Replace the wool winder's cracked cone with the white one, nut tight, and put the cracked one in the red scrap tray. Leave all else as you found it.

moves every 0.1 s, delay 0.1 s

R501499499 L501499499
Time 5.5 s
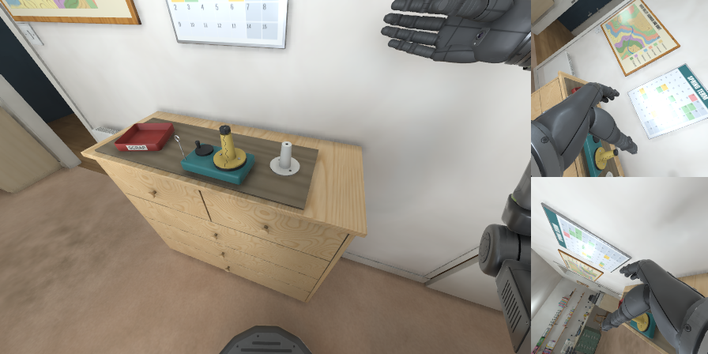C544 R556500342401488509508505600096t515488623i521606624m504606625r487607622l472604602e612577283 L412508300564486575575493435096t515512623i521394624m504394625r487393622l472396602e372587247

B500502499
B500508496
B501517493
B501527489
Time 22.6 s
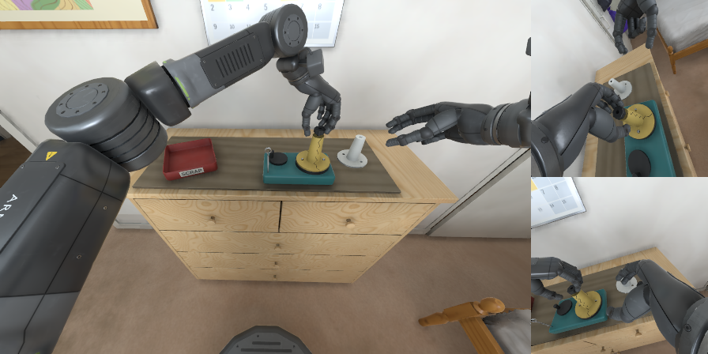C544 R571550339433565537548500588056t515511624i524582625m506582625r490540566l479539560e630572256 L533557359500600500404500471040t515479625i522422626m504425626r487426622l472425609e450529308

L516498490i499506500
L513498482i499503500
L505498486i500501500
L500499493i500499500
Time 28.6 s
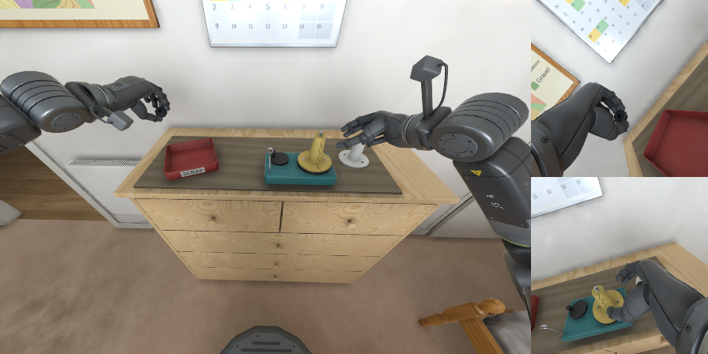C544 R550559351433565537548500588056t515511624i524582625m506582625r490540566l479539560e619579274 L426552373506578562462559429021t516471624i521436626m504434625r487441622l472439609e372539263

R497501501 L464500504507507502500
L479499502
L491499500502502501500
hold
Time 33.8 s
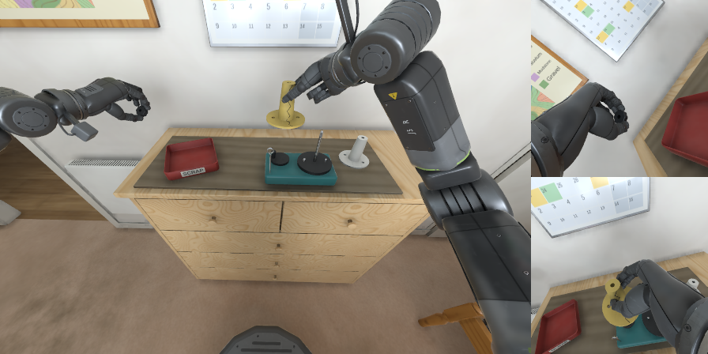C544 R513537362432566532543501590025t515528624i523568625m506569625r490542556l478542551e587562303 L414553375510573567455563437021t515472624i520437625m504435625r487441622l472439609e369543257

R447512508500497500500
R447516507500497501500e472492508
R448519507500496501500e480484506 Le500497500
R450522507501496500500e483479504
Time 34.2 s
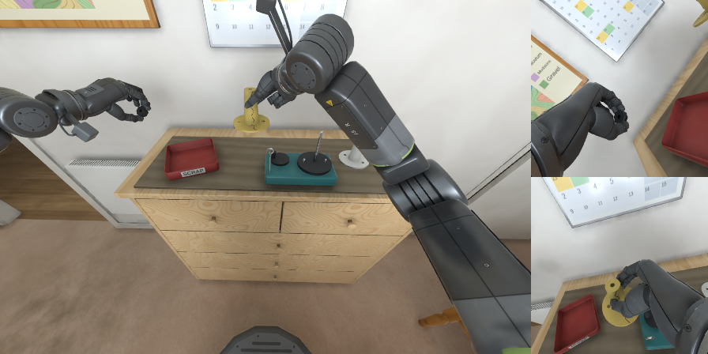C544 R488543366430565528537501593025t515528624i523568625m506569625r490543556l478542551e571559308 L414553375510573567455563437021t515472624i520437625m504435625r487441622l472439609e369543256

R451523507501496500500e480479503
R452525507500497501500e472490503
R452527508500497501500
R452527508500497501500
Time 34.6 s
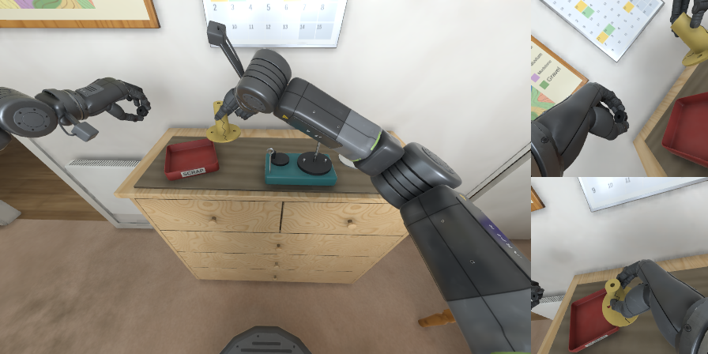C544 R470552369429565525533500594025t515528624i523568625m506569625r490543556l478542551e564554309 L414553375510573567455564437021t515472624i520437625m504435625r487441622l472439609e369542257

R453526507500497500500e460502499
R453526506500497500500e463491497
R459522505501497500500e467483496
R468517505500497501500e471483496
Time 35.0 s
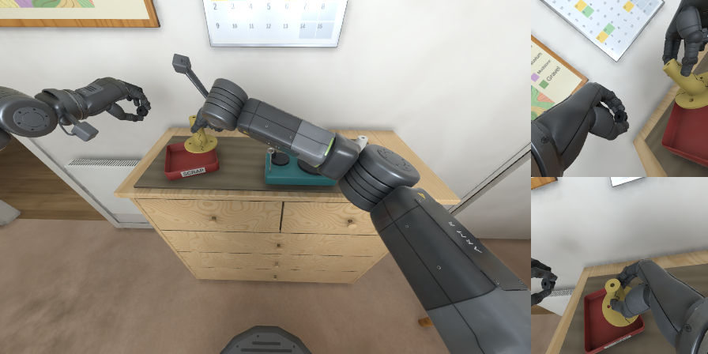C544 R450564372428566521528501596025t515528624i523568625m506569625r490543556l478542551e549554309 L414553375510573567455563437021t515472624i520437625m504435625r487441622l472439609e369542256

R480510504e479487496
R492504502 Lt502490498i500505499
hold
hold
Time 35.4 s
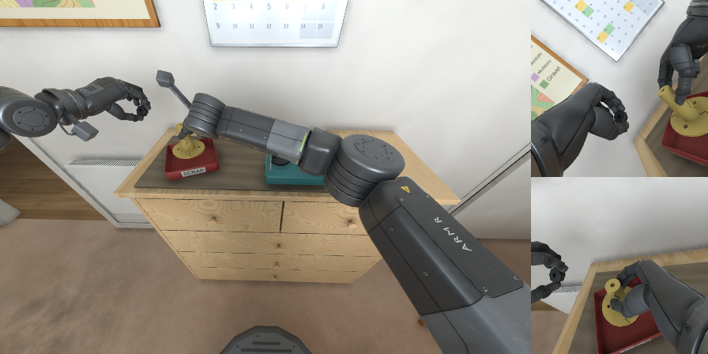C544 R440569374427565519526501597025t515528624i523568625m506569625r490543556l478542551e541549308 L414553375510573567455564437021t515472625i521437625m504435625r487441622l472439609e369542256

hold
R500508499500500498500e495497499
R499516499500500497500e493496499
R499521499500500497500e494501499
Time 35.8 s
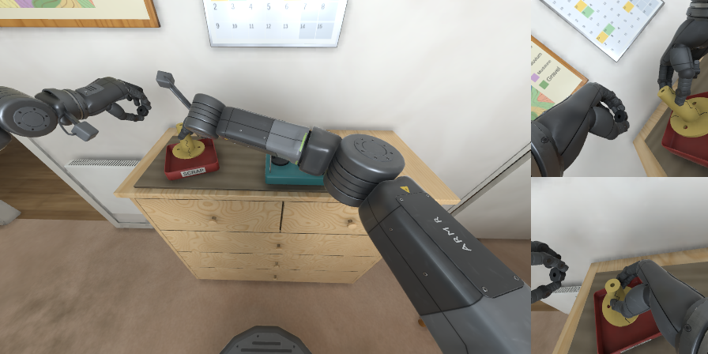C544 R440570374427566519526501597025t515528624i523568625m506569625r490543556l478542551e541548308 L414552375510573567455563437021t516471625i521436626m504435625r487441622l472439609e369542256

R500520499
R502517499
R502511499
R502505499
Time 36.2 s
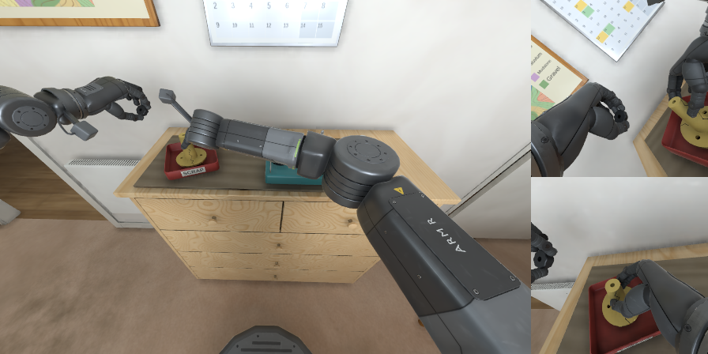C544 R439578374429568519526500597025t515528624i523568625m506569625r490543556l478542551e540550308 L414552375510573567455563437021t516471625i521436626m504435625r487441622l472439609e369542256

hold
hold
R501499499500500501500t502515496i499491498m499493498
Rt501505499i500497499m500498499
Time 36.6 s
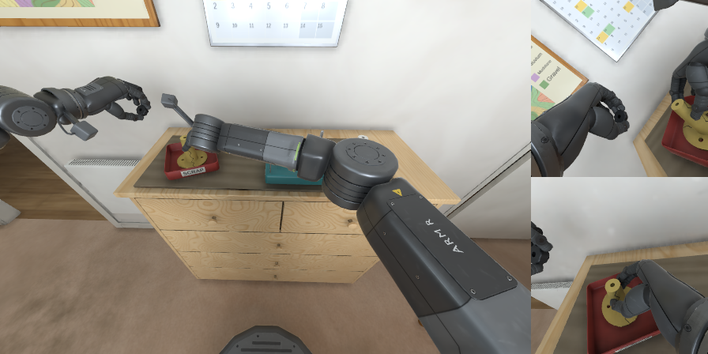C544 R439580374429568519526500597025t515528624i523568625m506569625r490543556l478542551e540551308 L414552375510573567455564437021t516471625i521436626m504435625r487441622l472439609e369542256

R502499499500500502500t500499500i500501500m500501500 Lt500490497
Rt500499500i500501500
R502498498501500502500t500499500i500502500m500502500
R502497498t500498500i500502500m500503500
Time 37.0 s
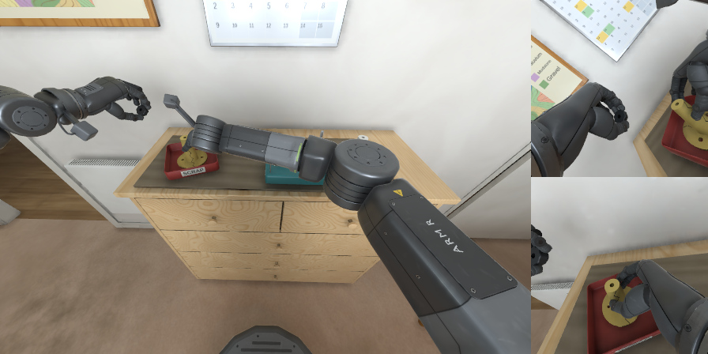C544 R440580374427566519526501597029t515525624i524569625m506570625r490543556l478542551e541551308 L414552375510573567455563437021t516471624i521436626m504434626r487441622l472439609e369542256

R510489496t500494500i500505500m500506500r500499501l500499501
R519479494t500488500i500510500m500510500r500499502
R530469493500501501500t500488500i500510500m500509500r500498506l500498505
R536465492500502501500i500507500r500499504l501499504
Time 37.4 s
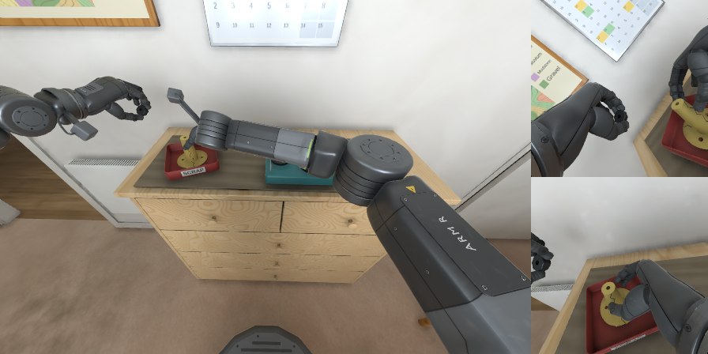C544 R444575372427565520526500597046t515517624i524577626m506579625r490542557l478541552e545550309 L414552375510573567455564437021t515471624i521436626m504434626r487441622l472439609e369542256

R542465493500504500500r500499507l501498503
R545467494500506500500r500499505l501499503
R548471496500508500500r500499503
R550473497500509500500r500500501
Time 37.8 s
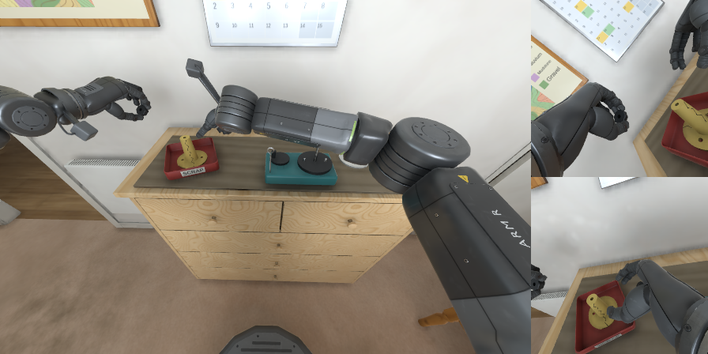C544 R463560370428564526534500594055t515511624i524582626m506582625r490540565l479538558e564541308 L414552375510573567455564437021t515471624i521436626m504434626r487441622l472439609e369542256

R552477497500510500500r500500501l500500501
R552479497500510500500l500500501
R553480498500510500500
R553482498500510500500l500501501
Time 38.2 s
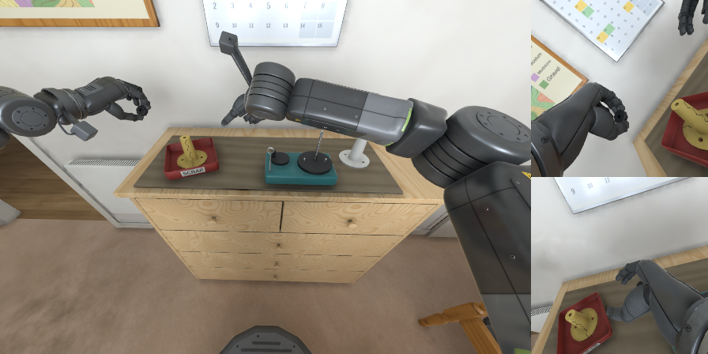C544 R481553370432564535545500589056t515511624i524582626m506582625r490540566l479538559e575537306 L414552375510573567455564437021t515471624i521436626m504434626r487441622l472439609e369542256

R554486498500510500500
R555488497500510500500
R555491497500509500500
R555492498500509500500 Lt499491498
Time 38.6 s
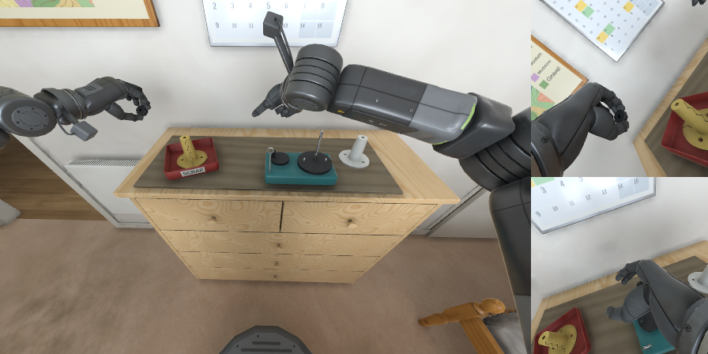C544 R503548370437564544557500582056t515511624i524582626m506582625r490540566l478539559e589535301 L414552375510573567455564437021t515471624i521436626m504434626r487441622l472439609e369542256

R555494498500510500500
R556496498500510500500
R555499498500509500500
R556501498500509500500e530502477
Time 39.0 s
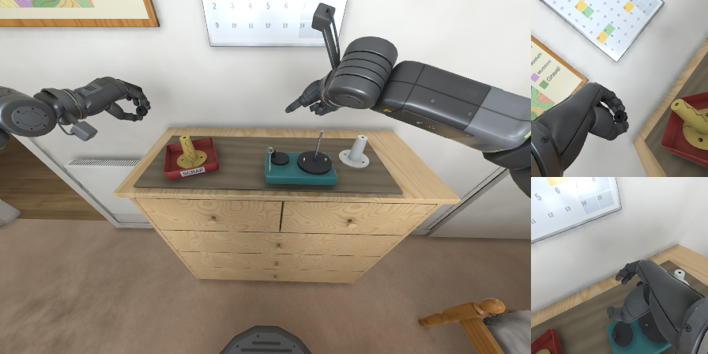C544 R525546369443564552568500574056t515511624i524582626m506582625r490540566l478539560e602536294 L414552375510573567455564437021t514472624i521437626m504434626r487441622l472439609e369542256

R556503498500509500500
R555505498500509500500 Lt502490498
R554510498500509500500
R554513498500509500500
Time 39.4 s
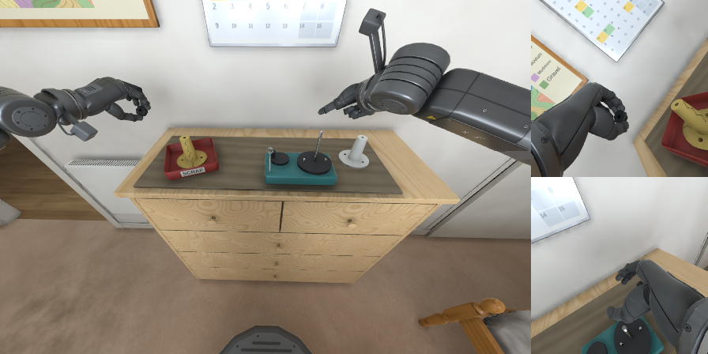C544 R547548369450564559576500565056t515511624i524582626m506582625r490540566l478539560e614538284 L414552375510573567455564437021t515472624i521437626m504434626r487441622l472439609e368542256

R552518498501509500500
R551522498501508500500
R546528498500507500500
R543532499500507500500
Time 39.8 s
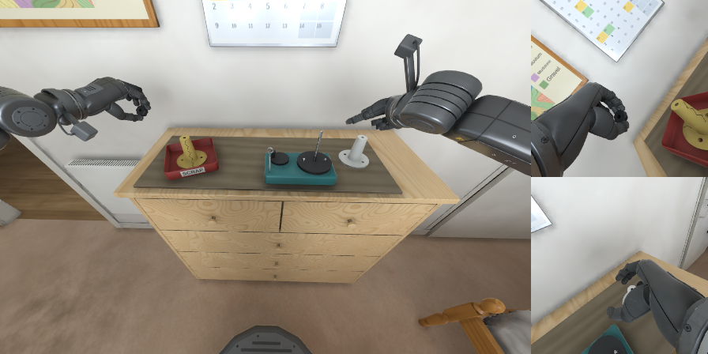C544 R568556369457563565583499555056t515511624i524582626m506582625r490540566l478539560e624543274 L414552375510573567455563437021t515472625i521437626m504434626r487441622l472439609e368542256

R534534499500506500500
R527531499500504500500 L500499499
R515519498
R506507498500501500500
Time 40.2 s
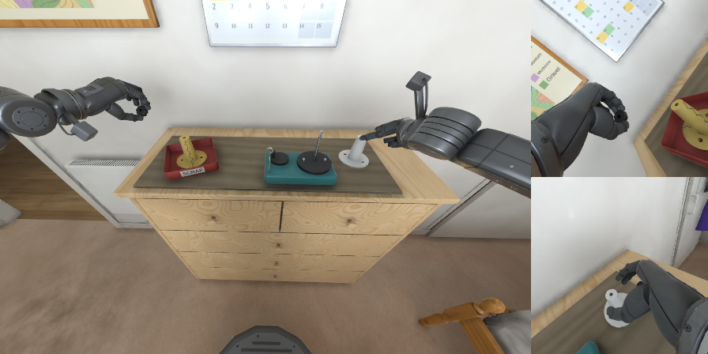C544 R581569369462564567587500549056t515511624i524582626m506582625r490540566l478539560e629550266 L414552375510573567455563437021t515472625i521437626m504434626r487441622l472439609e368542257

hold
hold
hold
hold
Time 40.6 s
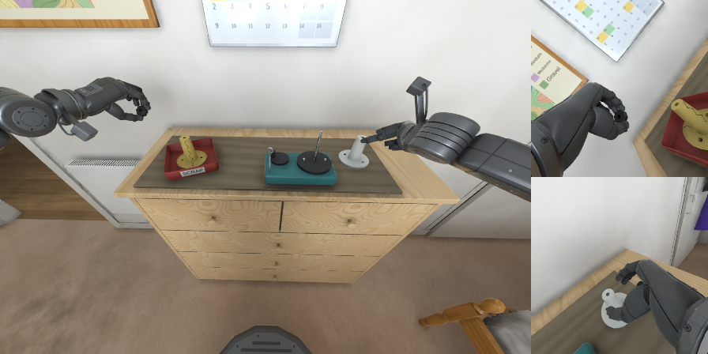C544 R582570369462564567587500549056t515511624i524582626m506582625r490540566l478539560e629550265 L414552375510573567455563437021t515472625i521437626m504434626r487441622l472439609e368542257

R497512505t500503500i500497500m500497500e498500504
R494525511t500505500i500495500m500495500
R492530514t500502500i500499500m500499500
R493523513t500507500i499497500m500497500r500500499l500500499
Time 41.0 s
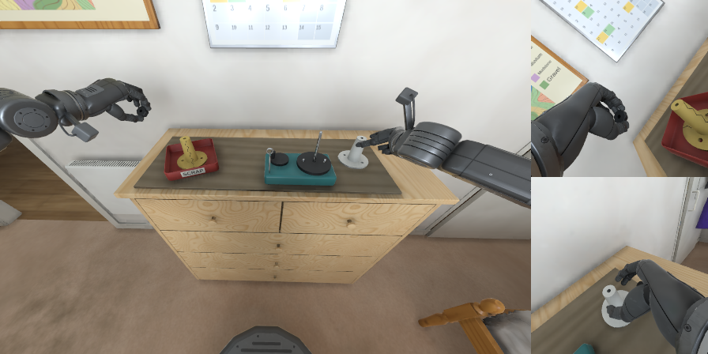C544 R580577372462564567587500549049t515515624i524579626m506579625r490540566l478539560e628551268 L414553376510573567455564437021t515472625i521437626m504434626r487441622l472439609e368542257

R495512508t500501500i500499500m500498500r499500500l501500500
R499503502t500505500i500496500m500497500
Rt500499500i500499500m500499500l500500501
hold
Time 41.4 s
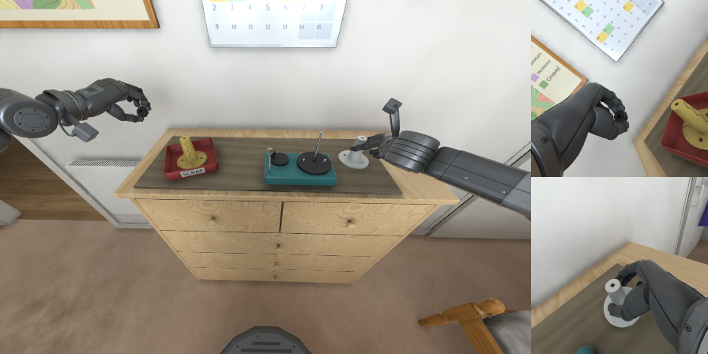C544 R579581375462564567587500549043t515518624i524576626m506577625r490540566l479539559e626554271 L414553375510573567455563437021t515472625i521437626m504434626r487441622l472439609e368542257

R500499499i500501500m500501500r501500500
Rt500499500
hold
R500499500
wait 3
Rt500505500i500495500m500495500
hold
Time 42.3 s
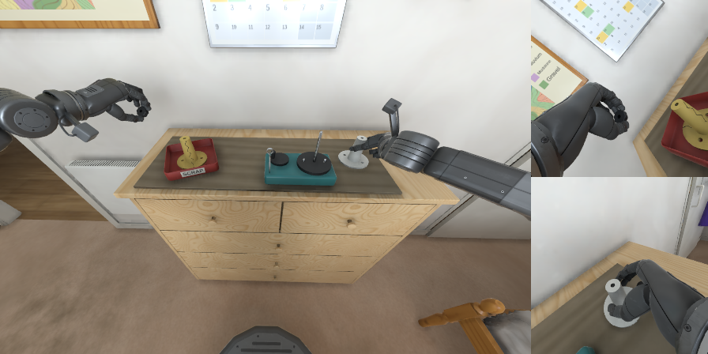C544 R578582375462564567587500549045t515517624i524577626m506577625r490540566l478539560e626554271 L414553375510573567455563437021t515472625i521437626m504434626r487441622l472439609e368542257

Rt500505500i500494500m500495500
Rt500504500i500494500m500495500
Rt500504500i500494500m500495500
Rt500504500i500494500m500495500
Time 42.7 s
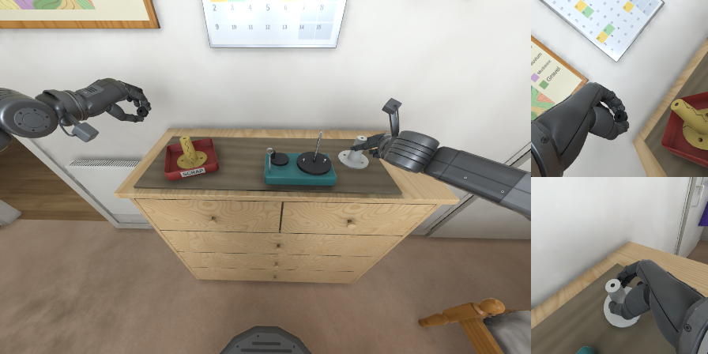C544 R578582375462564567587500549033t515522624i524570626m506571625r490540566l478539560e626554271 L414553375510573567455563437021t515472625i521437626m504434626r487441622l472439609e368542257

Rt500504500i500499500m500495500
Rt500499500m500498500
Rt500508498i499494498m500498499r500500499l500500499
Rt501517495i499490497m500494497r500500497l501500497
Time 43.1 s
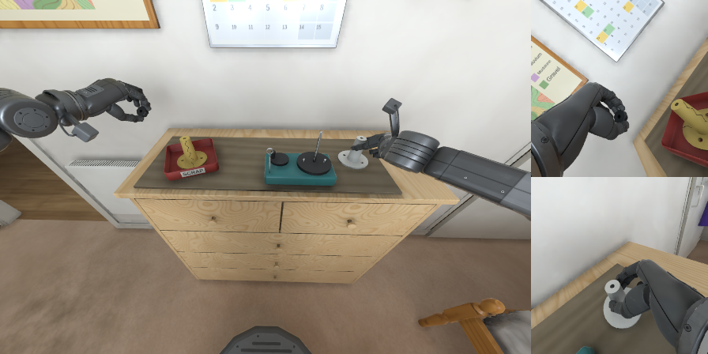C544 R579582375462564567587500549029t515523625i524567626m506567626r490540566l478539560e626554271 L414553375510573567455563437021t515472625i521437626m504434626r487441622l472439609e368542257

Rt502523493i499488496m500491496
Ri499488497r500500497l501500497
R499492498t502521494r500500497
R499480498500499500500m499491497l500500498
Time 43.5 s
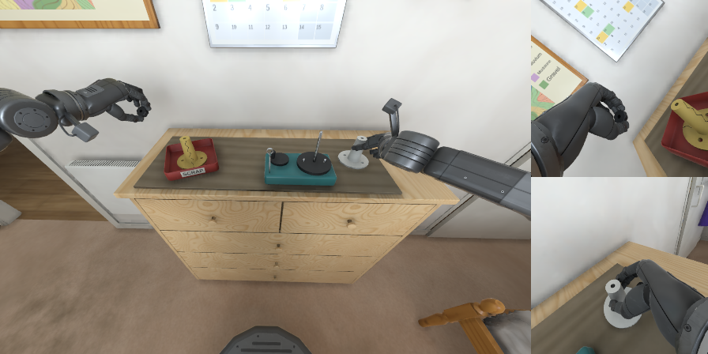C544 R578581375462564567587500549025t515526624i525565625m507566625r491540562l479539556e626553271 L414553375510573567455563437021t515472625i521437626m504434626r487441622l472439609e368542257

R496465497500495500500r499500497l500500498
R492454495500491500500
R487447493501487500500r500501497l500501498
R483446492500484500500
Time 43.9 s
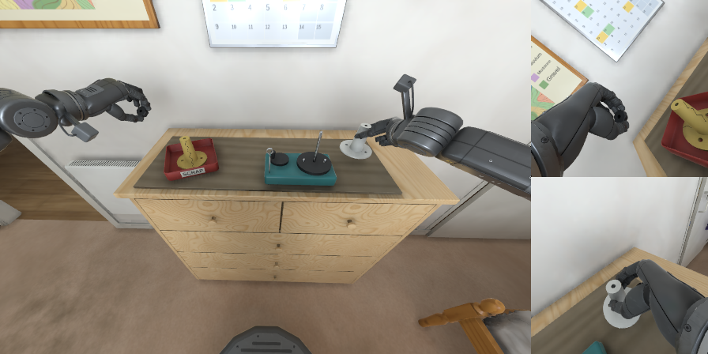C544 R575565374455564563581500558025t515525624i525565625m506566625r490540559l479540554e627548270 L414553375510573567455563437021t515472625i521437626m504434626r487441622l472439609e368542257

R478448490500482500500r500501498l500501498e500480497
R472452487500481500500e498483500
R465461485500480500500e496488504
R460469483500479501500r500501499l500501499e495491506
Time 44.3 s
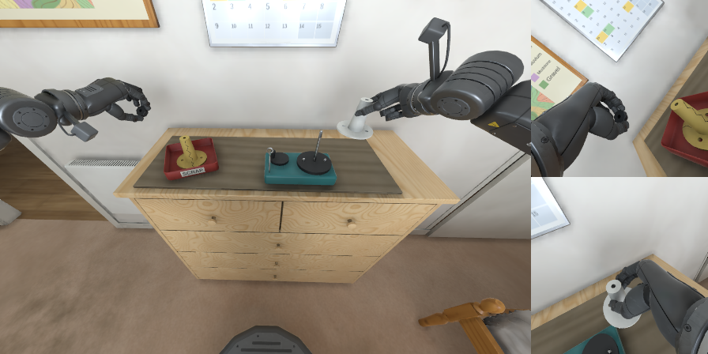C544 R566548370443564551567500575025t515525624i525565625m506566625r490541557l478541552e627543269 L413553375510573567455563437021t515472625i521437626m504434626r487441622l472439609e368542257

R457480481500480500500e494491507
R454489480501481500500
R457495481501483500500r499501499
R464500484500486501500
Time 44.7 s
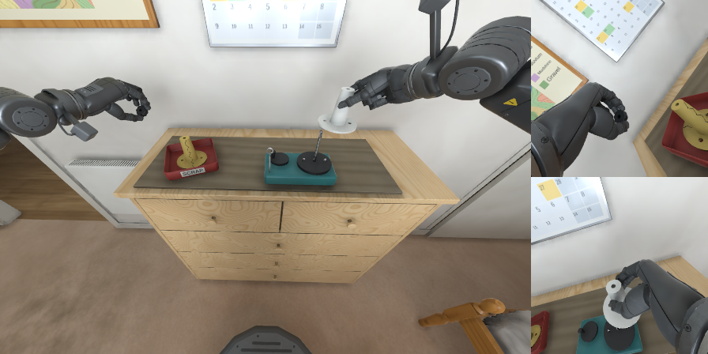C544 R545541361430564532541499591025t515525624i525565625m506566625r490542556l478542551e624539273 L414552375510573567455563437021t515472625i521437626m504434626r487441622l472439609e368542257

R476501489500490501500
hold
R498500498
R501498499500500500500
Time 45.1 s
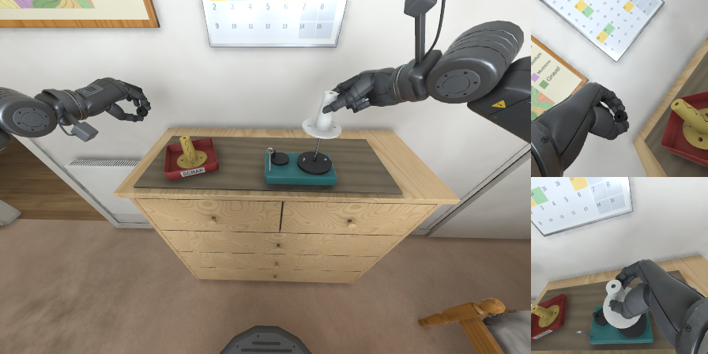C544 R539541358427563526533500594025t515525624i525565625m506566625r490542556l478542551e623540274 L414553375510573567455563437021t515472625i521437626m504434626r487441622l472439609e368542256

hold
R501499499
R501501500499501498500
R501503500498501496500
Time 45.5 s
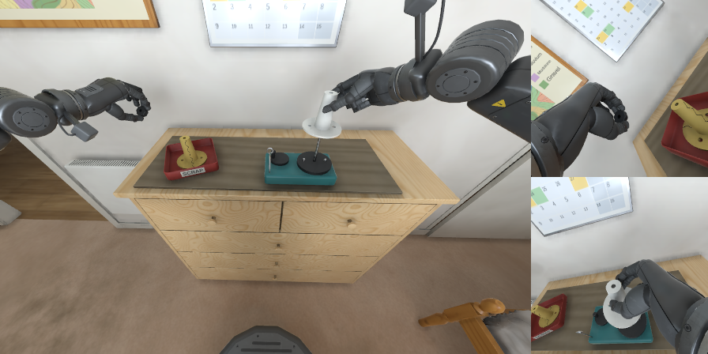C544 R539541358427563526533500594025t515525624i525565625m506566625r490542556l478542551e623540275 L414553375510573567455563437021t515472625i521437626m504434626r487441622l472439609e368542257

R500503500
R500504499
R501505499
R502505499
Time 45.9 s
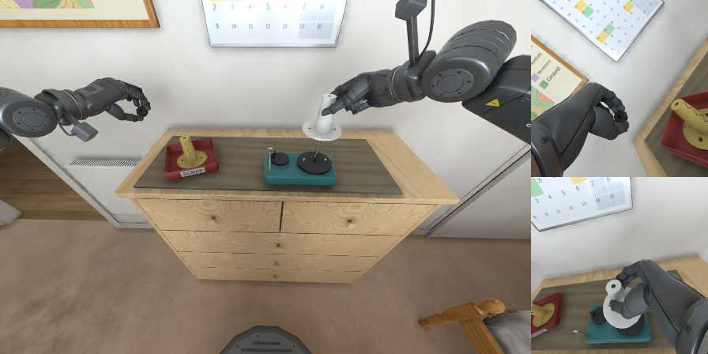C544 R539543358430566525534500594025t515525624i525565625m506566625r490542556l478542551e622539276 L414553375510573567455563437021t515472625i521437626m504434626r487441622l472439609e368542256

R501505499
R501505498
R500503498
Rt503521494i497489497r500501500
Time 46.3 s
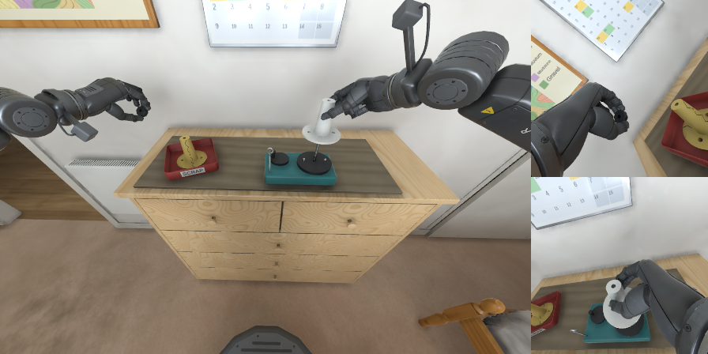C544 R539546358430566525534500594025t515525624i525565625m506566625r490542556l478542551e622540275 L414553375510573567455563437021t515472625i521437626m504434626r487441622l472439609e368542256

hold
hold
hold
hold
hold
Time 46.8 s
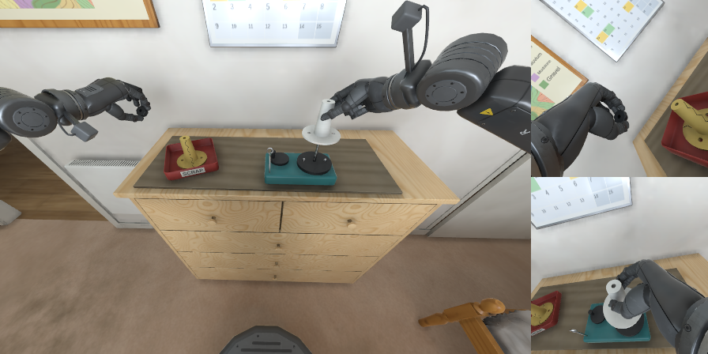C544 R539546358430566525534500594025t515526624i523565626m506566625r490543556l478542551e622541275 L414553375510573567455563437021t515472625i521437626m504434626r487441622l472439609e368542256

R501498498
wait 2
R501499499
hold
R501501499499500500500
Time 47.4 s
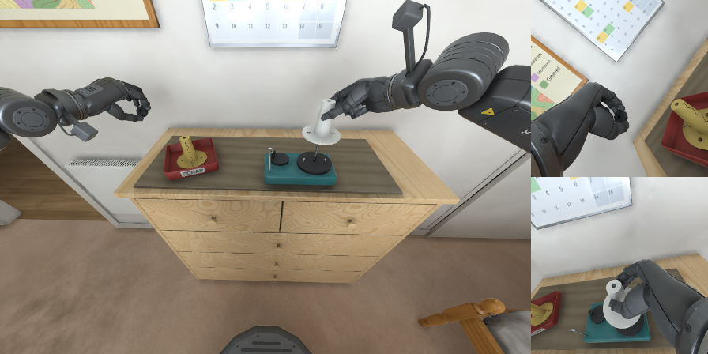C544 R539546358430566525534500594025t515526624i523565626m506566625r490543556l478542551e622540275 L414553375510573567455563437021t515472625i521437626m504434626r487441622l472439609e368542256

R501513498
R501527498
R501537499
R501536499e504511496
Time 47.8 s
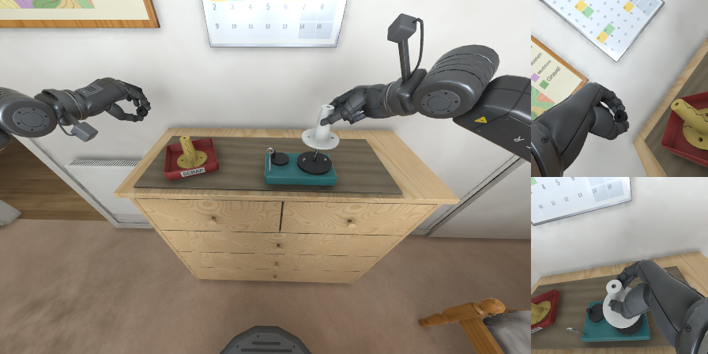C544 R539551358430567525534501594025t515526624i523565626m506567625r490543556l478542551e623543275 L414553375510573567455563437021t515472625i521437626m504434626r487441622l472439609e369542257

R501531498
R501523498
R501513498
hold
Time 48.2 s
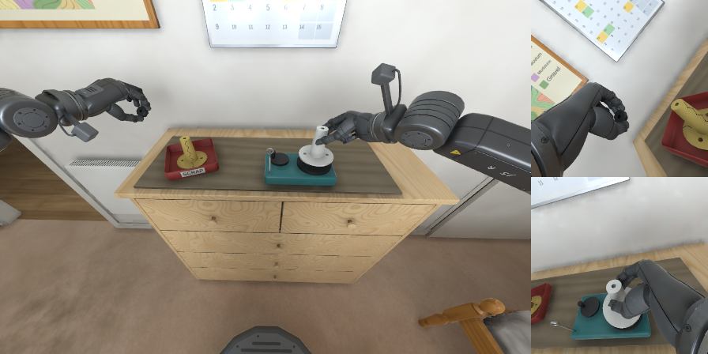C544 R539564358430566525534501594025t515526624i523565626m506567625r490543556l478542551e625547273 L414553375510573567455563437021t515472625i521437626m504434626r487441622l472439609e368542257

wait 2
R501499499
R501500499500498500500
R501501499
R501503499
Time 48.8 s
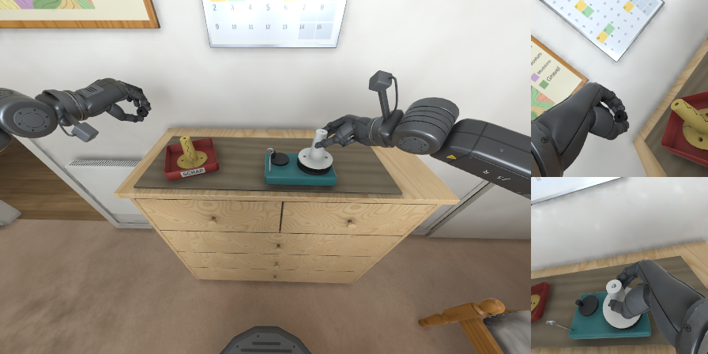C544 R539566358429567524533501594025t515526624i523565626m506567625r490543556l478542551e625548273 L414553375510573567455563437021t515472625i521437626m504434626r487441622l472439609e368542257

R501504499
R501505498
R501504498
R501504499
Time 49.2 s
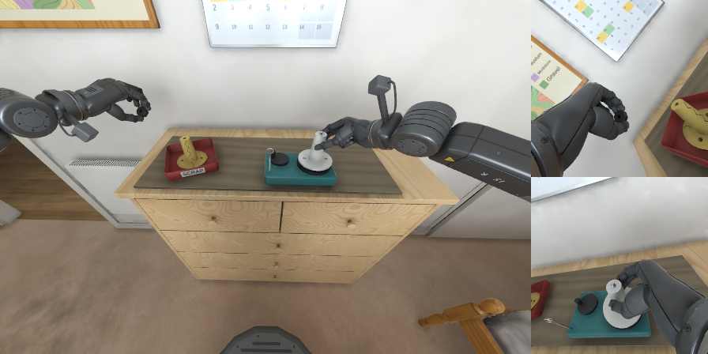C544 R539568358429567524532501595025t515526624i523566626m506567625r490543556l478542551e625549273 L414553375510573567455563437021t515472625i521437626m504434626r487441622l472439609e368542257

R501502499
hold
hold
R501500499t501510498i499494499m500495499
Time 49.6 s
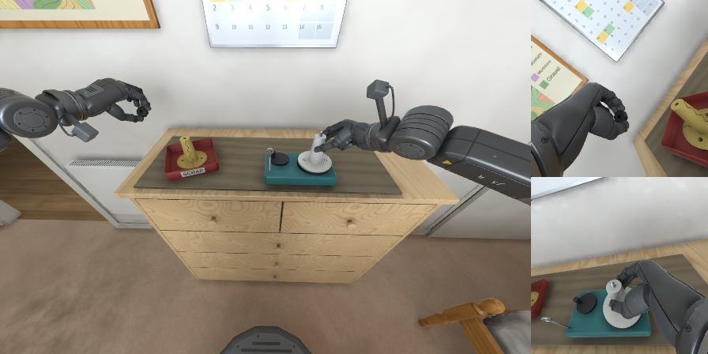C544 R539569358429567524532501595025t515526624i523565626m506567625r490543556l478542551e625549273 L414553375510573567455563437021t515472625i521437626m504434626r487441622l472439609e369542257

R501500499500500501500t501500500i500499500m500499500
R502500499501500502500t500499500i500501500m500501500
Rt500499500i500502500m500502500 L503499499
R501499498500500502500t500499500i500502500m500502500 L514498497498500501500
R502497498500500502500t500498500i500502500m500503500 L527497496495500501500
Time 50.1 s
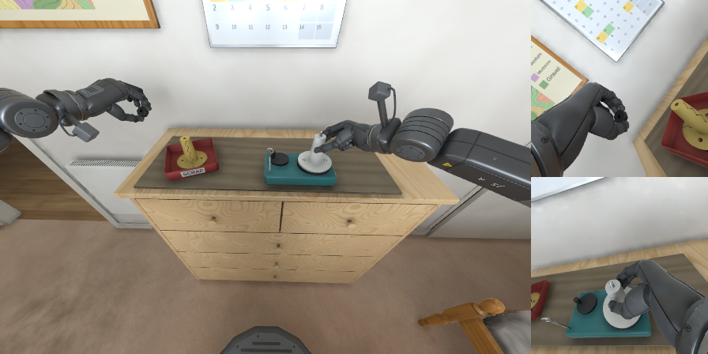C544 R539569358428565524532501595030t515523624i524568626m506569625r490543556l478542551e626550272 L415553375509574567455563436021t515472625i521437626m504434626r487441622l472439609e369542257

R509488496t500492500i500510499m500508500r500498503l501498502 L542495494493500501500
R518478494t500491500i500511499m500509500r500497504l500499502 L551495493491500501500
R527468490t500494500m500507500r500498506l500498505 L557495492491500502500
R532465487500501500500i500503500l500500504 L558495492490500502500
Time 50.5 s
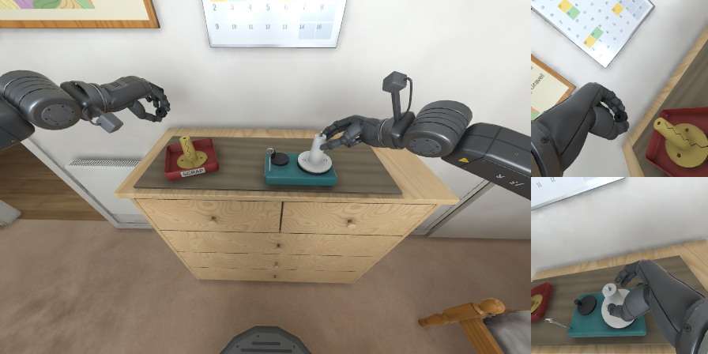C544 R543564357427564524532501595047t515516624i524578625m506577625r490540559l478540553e627549269 L431552373508580559454556431021t515472625i521437626m504434626r487441622l472439609e371538262

R536465482501504500500l501500502 L559496492490500501500e524476530
R540469479500507500500r500500502l501500502 L558496492490500501500
R543474474500510500500r500500502l500500502 L558496492490500502500
R544479472500512500500r500500502 L558495492489500502500
